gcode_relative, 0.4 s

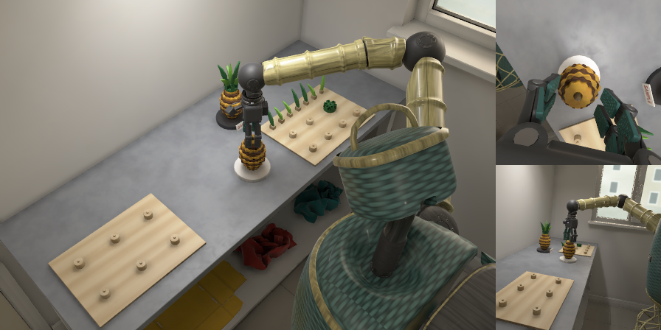R 699 -247 943, -1 2 -100, 80 -59 -2, 67. Base. Camera -132 499 1997, 51 -45 -73, -66 -75 -1

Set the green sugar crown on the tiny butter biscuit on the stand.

G91 G1 X2.8 Y-44.0 Z26.6 A0.0 B0.0 C-2.7 S67.2
